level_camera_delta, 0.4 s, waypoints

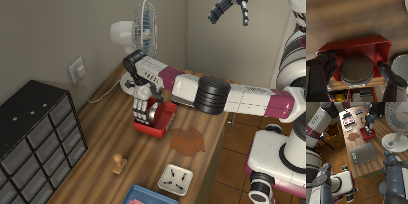R 283 609 1131, -40 62 -67, -78 16 61, 126, tips 0 -75 145, 23 74 147, 0 74 147, -23 74 147. L -49 849 854, 20 98 -10, 61 -4 79, 102, tips 0 61 145, 23 -59 146, 0 -59 146, -23 -59 146. Camera 904, -4 68 73, 100 5 0

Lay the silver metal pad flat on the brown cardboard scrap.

R500500500 L499500500500500501488t500486502i500500500m500500500r500510501
